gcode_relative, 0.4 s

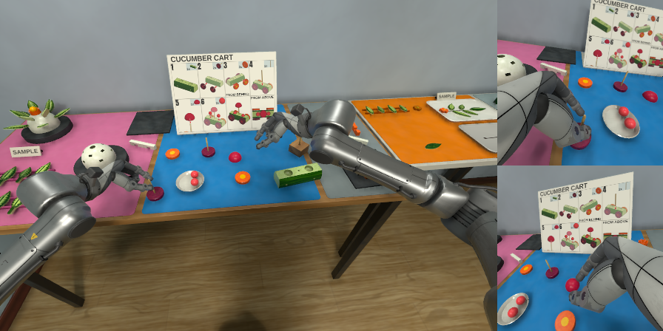R 657 -88 137, 0 71 -71, 100 0 0, 10, tips 16 32 134, 17 69 136, 7 47 80, -11 44 71. L 589 245 62, 17 -66 -73, -97 -26 1, 9, tips 16 -32 134, 17 -68 136, 7 -47 80, -11 -43 72. Base. Camera 136 -7 555, 71 -7 -70, -9 -100 0

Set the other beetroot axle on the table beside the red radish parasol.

T2 G91 G1 X0.0 Y0.0 Z0.0 A0.0 B0.0 C0.0 S2.5
T2 M100 (thumb) 0.6 -3.6 -0.4
T2 M100 (index) 1.0 6.0 0.3
